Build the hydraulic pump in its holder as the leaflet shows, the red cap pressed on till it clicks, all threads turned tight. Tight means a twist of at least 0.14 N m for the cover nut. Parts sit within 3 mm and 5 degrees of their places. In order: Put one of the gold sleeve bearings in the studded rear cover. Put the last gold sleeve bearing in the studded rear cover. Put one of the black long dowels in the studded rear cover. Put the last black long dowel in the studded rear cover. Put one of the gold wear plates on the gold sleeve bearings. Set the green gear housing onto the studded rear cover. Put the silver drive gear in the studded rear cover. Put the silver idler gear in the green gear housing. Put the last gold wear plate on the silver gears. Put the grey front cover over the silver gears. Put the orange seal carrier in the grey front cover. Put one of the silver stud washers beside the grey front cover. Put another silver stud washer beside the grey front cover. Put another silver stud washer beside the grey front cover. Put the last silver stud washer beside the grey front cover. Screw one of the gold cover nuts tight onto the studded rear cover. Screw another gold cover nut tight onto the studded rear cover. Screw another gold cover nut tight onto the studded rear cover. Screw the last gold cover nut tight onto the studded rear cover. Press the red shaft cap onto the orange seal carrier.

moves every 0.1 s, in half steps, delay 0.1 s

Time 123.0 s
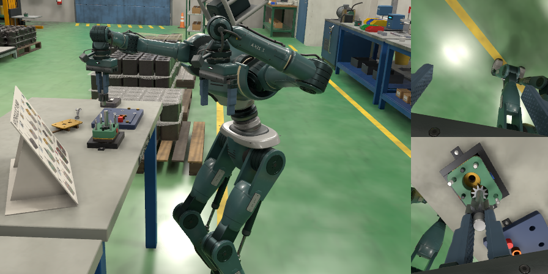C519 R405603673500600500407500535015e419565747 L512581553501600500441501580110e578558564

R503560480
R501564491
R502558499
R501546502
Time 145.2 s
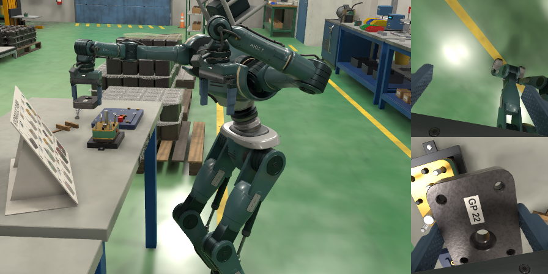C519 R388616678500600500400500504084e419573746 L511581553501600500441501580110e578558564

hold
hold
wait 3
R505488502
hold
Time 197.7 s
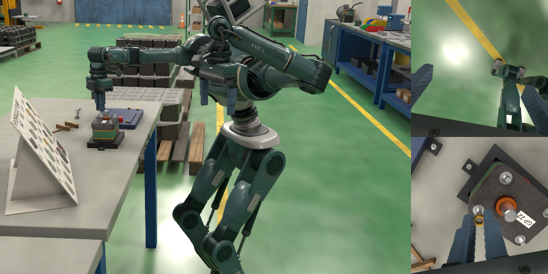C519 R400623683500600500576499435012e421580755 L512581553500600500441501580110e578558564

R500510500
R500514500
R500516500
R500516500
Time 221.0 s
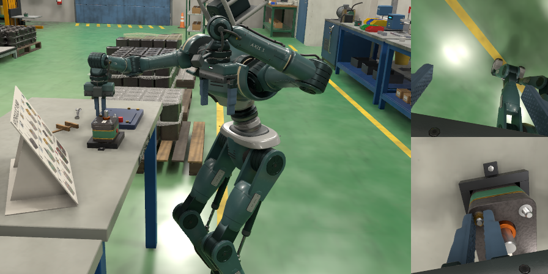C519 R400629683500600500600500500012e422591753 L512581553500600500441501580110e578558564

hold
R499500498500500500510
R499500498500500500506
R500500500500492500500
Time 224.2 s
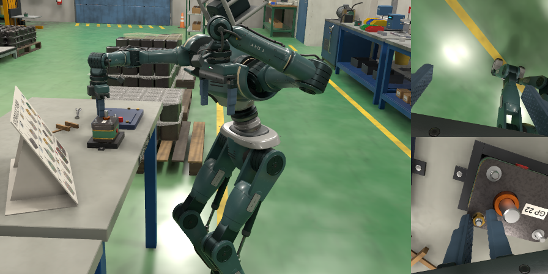C519 R400629683500600500549500413018e421581755 L512581553501600500441501580110e578558564

R500500500500502500482
R500500500
hold
hold
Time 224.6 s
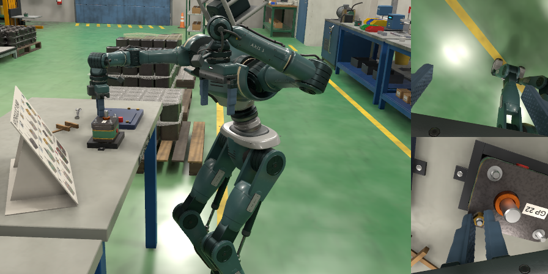C519 R400629683500600500548500412013e421581755 L512581553501600500441501580110e578558564

R500500500500508500500
R500500500500546500500
R500500500500588500500
R500500500500606500500
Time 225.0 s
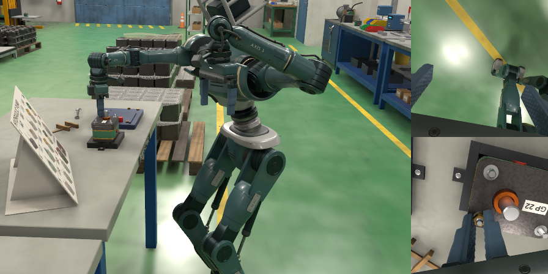C519 R400629683500600500534500406012e421582755 L512581553500600500441501580110e578559564

R500500500500612500500
R500500500500612500500
R500500500500612500500
R500500500500612500500
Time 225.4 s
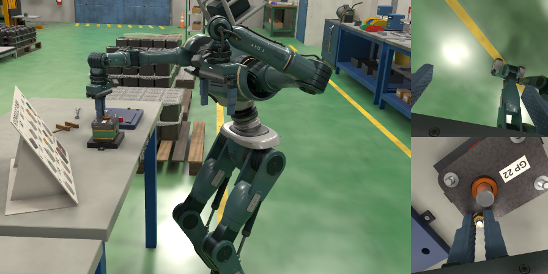C519 R400629683500600500454500411012e421583755 L512581553500600500441501580110e578558564

R500500500500612500500
R500500500500610500500
R500500500500614500500
R500500500500612500500
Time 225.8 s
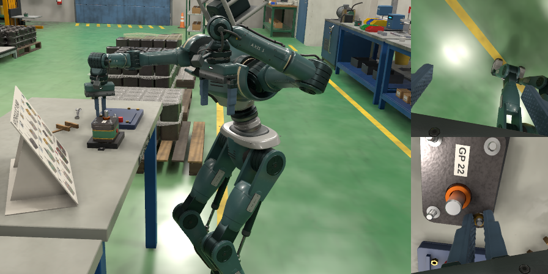C519 R400629683500600500403500475012e421584755 L512581553500600500441501580110e578558564

R500500500500610500500
R500500500500610500500
R500500500500614500500
R500500500500612500500
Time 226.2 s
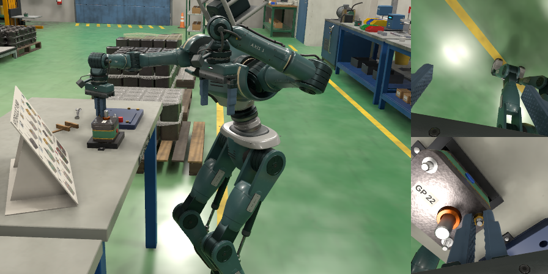C519 R400629683500600500417500556012e421586755 L512581553501600500441501580110e578558564

R500500500500610500500
R500500500500612500500
R500500500500612500500
R500500500500612500500
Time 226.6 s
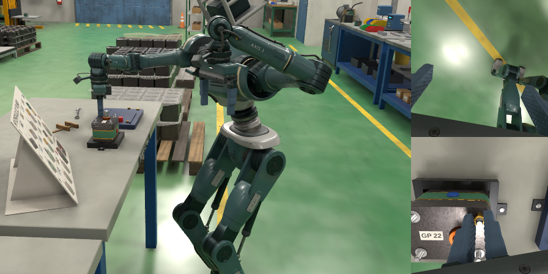C519 R400629683500600500488500599012e422587754 L511581553501600500441501580110e578558564

R500500500500612500500
R500500500500612500500e499500498
R500500500500606500500
R500500500500566500500
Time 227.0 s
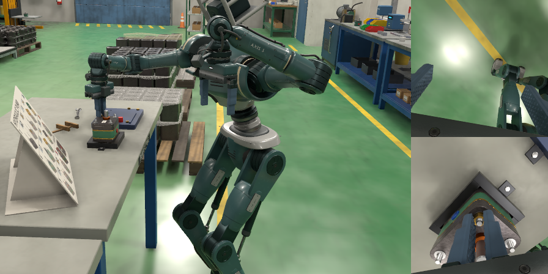C519 R400629683500600500566500575012e422588754 L512581553501600500441501580110e578559564

R500500500500526500500
hold
hold
R499500498500502500510
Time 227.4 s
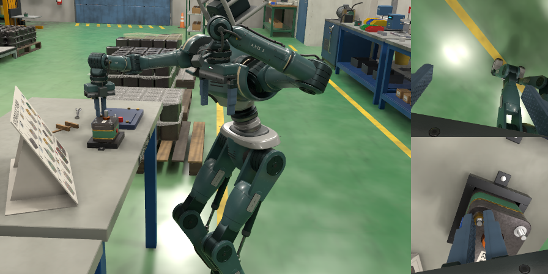C519 R400629683500600500585500553012e422589754 L512581553500600500441501580110e578559564

R499500498500500500506
hold
hold
hold
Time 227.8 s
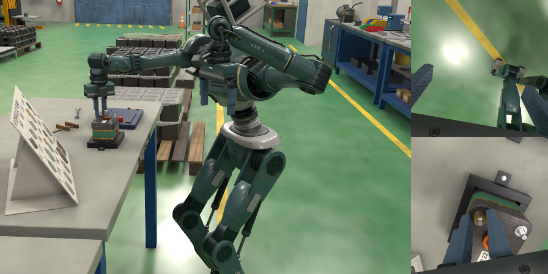C519 R400629683500600500585500553018e422589754 L512581553500600500441501580110e578559564

hold
R501484502
R502468506500496500500e497478503
R507456519500482500500e498460520
R510452535500466500504e503458533
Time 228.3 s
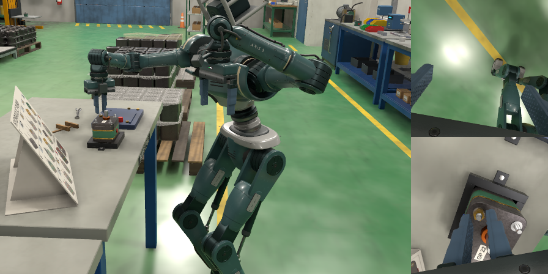C519 R400624684500600500583500556018e421586754 L511581553500600500441501580110e578558564

R513466555500446500500e513470555
R518486574500428500500
R523510589501412497500
R526526599501400497500
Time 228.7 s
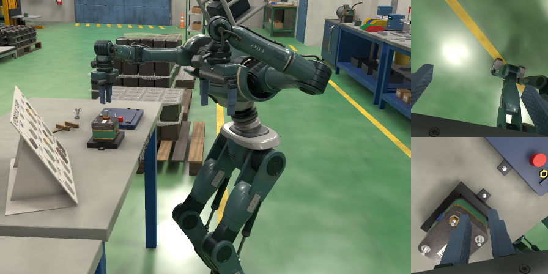C519 R403618698499600500550500587022e424580765 L512581553501600500441501580110e578559564

R528532603500396500500
R528534605500394500500
R528534605500394500500
R528532603499396498500
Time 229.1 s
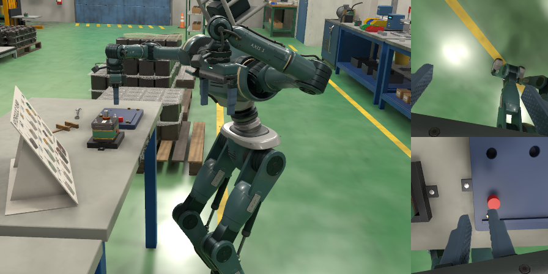C519 R409626720499600500474500596022e437579787 L512581553500600500441500580110e578559564

R527532601500398500500
R527532601500396500500
R524530598500398500500
R524530598500400500500
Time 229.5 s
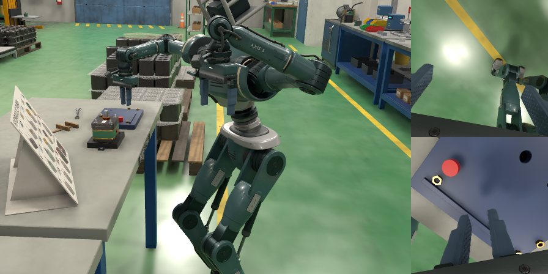C519 R415632743499600500414500550022e457573803 L512581553500600500441500580110e578559564

R526532597500402500500
R524530591500406500500e574470523
R519524578500420500500
R516518562498434501500
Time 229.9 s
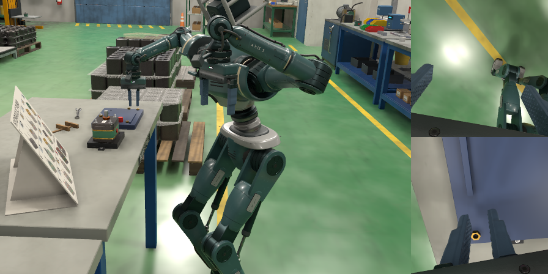C519 R421639764500600500402500482022e475564810 L512581553500600500441500580110e578559564

R513514544500454500500
R507508527500472500500
R502504512500486500500
hold
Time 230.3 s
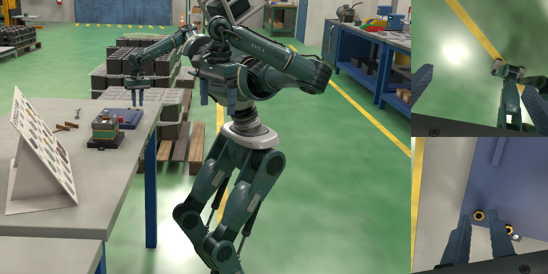C519 R423641772500600499411499454022e482561811 L512581553500600500441500580110e578559564

hold
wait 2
R500504500
R500510500
R500516500
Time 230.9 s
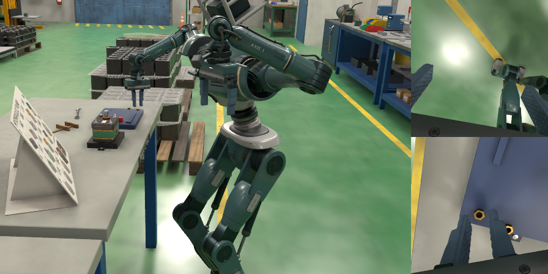C519 R423642772500600499412499452022e483560811 L512581553500600500441501580110e578558564

R501518502500498500500
R501516502
R498512501
R498506501
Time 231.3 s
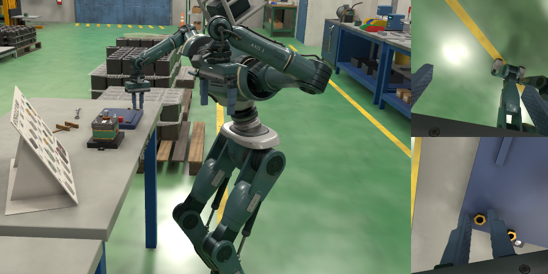C519 R423646773500600499413499451022e481561811 L512581553500600500441501580110e578558564

hold
hold
R500500500500500500478
hold
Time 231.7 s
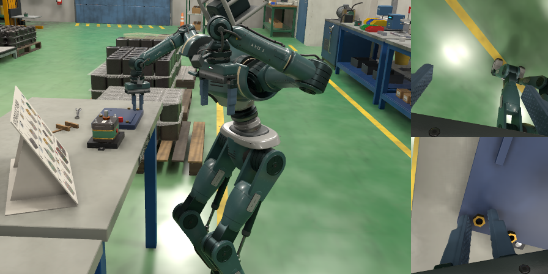C519 R423646773500600499413500451022e481561811 L512581553500600500441501580110e578558564

hold
hold
hold
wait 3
R501484496500498500500
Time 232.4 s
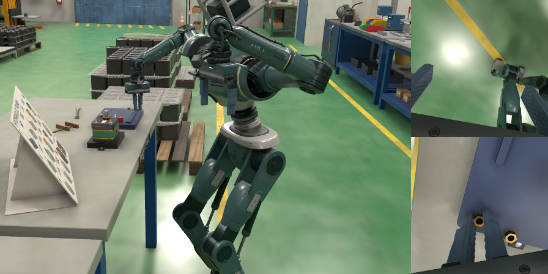C519 R423646773500600499413500451012e481561811 L512581553500600500441501580110e578558564

R500468487500494500500
R498452471502482499500
R497440450500468500500e484516497
R492446424500454500500
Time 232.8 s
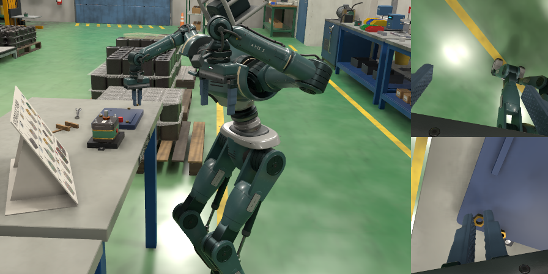C519 R423638768500600500418500443012e481561811 L512581553500600500441501580110e578558564

R491456401500442500500
R491470389500434500500
R490476381500428500500
R490476376500426500500
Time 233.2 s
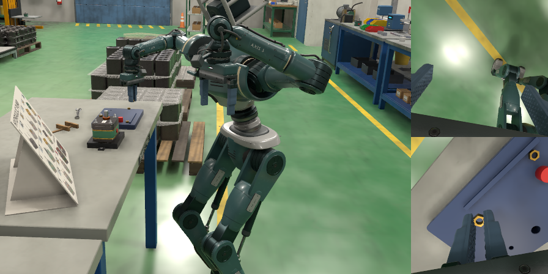C519 R421629746500600500452500412012e468567808 L512581553501600500441501580110e578558564

R489478379500428500500
R487478379500428500500
R488476375500426500500e396532399
R488476377498426501500e412522389
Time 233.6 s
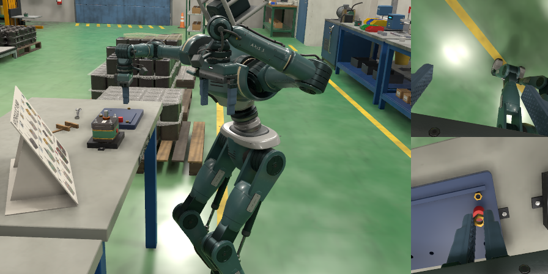C519 R418624718501600500506500400012e443578792 L511581553501600500441501580110e578558564

R488476377498426501500e423514385
R490480376500428500500
R490478376501428502500e447488381
R489480379498428501500e461476384
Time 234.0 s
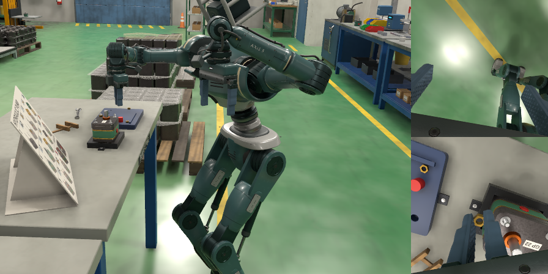C519 R416619691501600500558500419012e425582767 L511581553501600500441501580110e578559564

R491488389498434501500e475476399
R493500407498446501500e485478416
R492510429498458501500e493484437
R494520453498472501500
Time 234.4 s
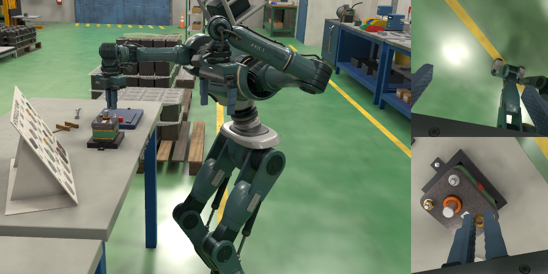C519 R414617668500600501588500453012e419576744 L512581553501600500441501580110e578558564

R498526475498484501500
R499524490
R499518498
R500510500
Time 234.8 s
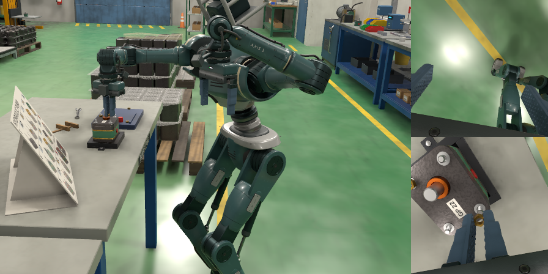C519 R413622663500600500593500463012e418577738 L512581553501600500441501580110e578559564

hold
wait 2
R500502500
R500504500
R500510500
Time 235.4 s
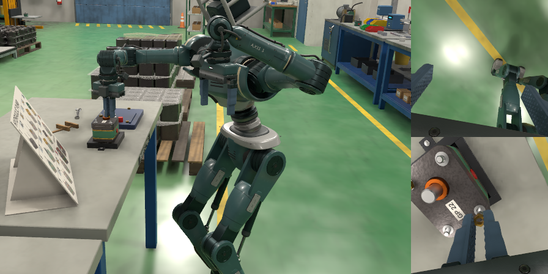C519 R413623663500600500593500463012e418578738 L512581553500600500441501580110e578559564

R502514499
R502516499
R500516500
R500512500
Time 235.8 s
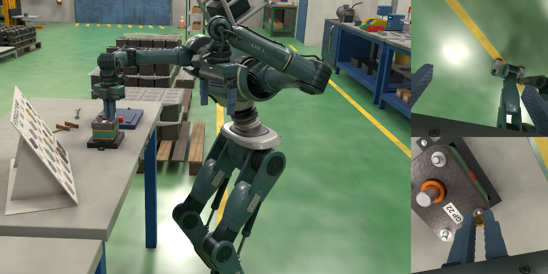C519 R413626663500600500593500463012e418579738 L512581553500600500441501580110e578559564

R500508500
R500504500
hold
hold
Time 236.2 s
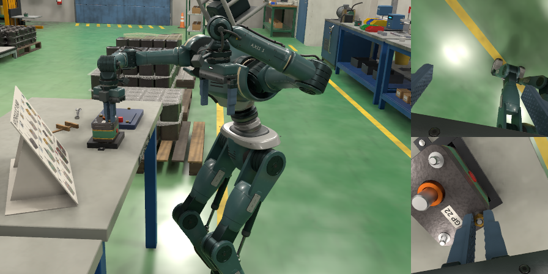C519 R413628663500600500593500463012e418580738 L512581553500600500441501580110e578559564

R500502500500548500500
R500502500500598500500
R500502500500616500500
R500502500500616500500
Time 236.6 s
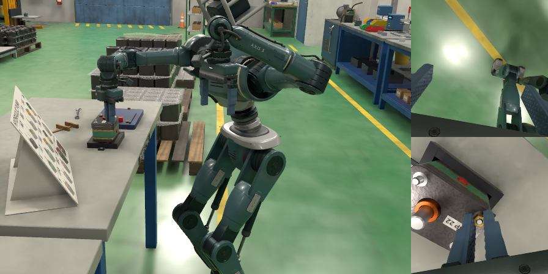C519 R413628663500600500566500425012e418580738 L512581553500600500441501580110e578559564

R498502501500614500500
R498502501500614500500
R498502501500616500500
R498502501500616500500
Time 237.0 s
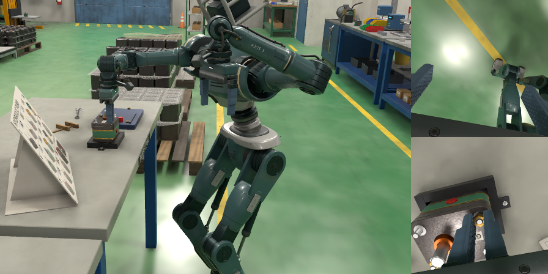C519 R413628663500600500485500401012e419581738 L512581553500600500441500580110e578559564

R498502501500616500500
R498502501500616500500
R498502501500616500500
R498502501500616500500
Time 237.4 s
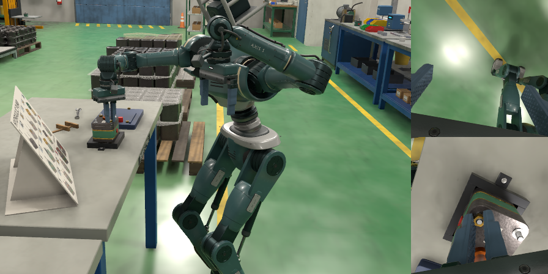C519 R413628663500600500414500448012e419583738 L512581553500600500441500580110e578559564

R498500501500616500500
R498500501500616500500
R498500501500616500500
R498500501500616500500
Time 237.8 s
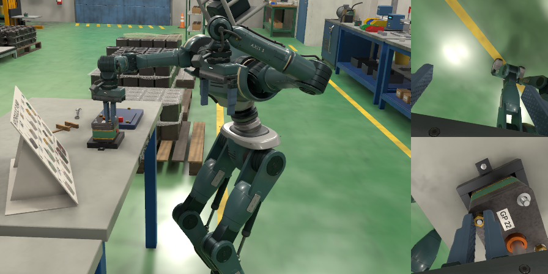C519 R413628663500600500406500533012e419584737 L512581553500600500441501580110e578559564

R500500500500616500500
R500500500500616500500
R500500500500616500500
R500500500500616500500
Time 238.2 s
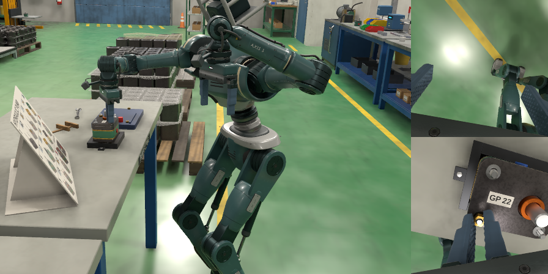C519 R413628663500600500465500594012e419586737 L512581553500600500441501580110e578559564

R500500500500614500500e499492498
R500500500500614500500
R500500500500616500500
R500500500500618500500
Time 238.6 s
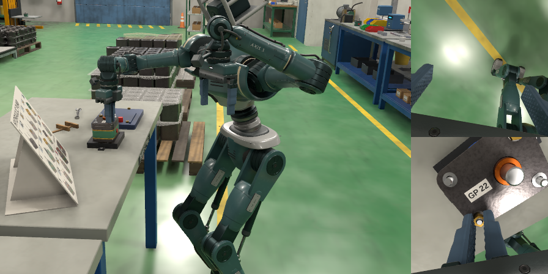C519 R413628663500600500549500587012e419586737 L512581553500600500441501580110e578558564

R500500500500616500500
R500500500500608500500
R500500500500568500500
hold
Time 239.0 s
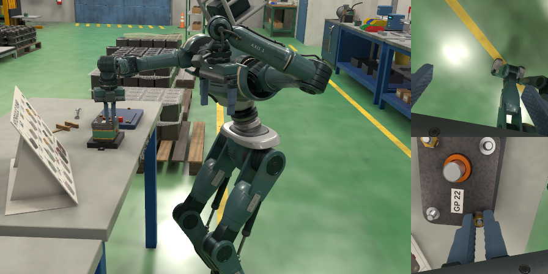C519 R413628663500600500597500525012e420588737 L512581553500600500441501580110e578558564

hold
R500500500500500500500
R500500500500502500510
R500500500500500500506
hold
